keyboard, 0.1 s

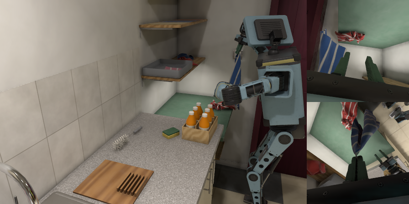R 634 321 1851, -28 95 13, 52 26 -81, 2. L 491 632 1706, 13 57 81, -96 -13 24, 39. Base. Camera 1659, -1 36 93, 100 2 0

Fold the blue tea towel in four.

R> z3
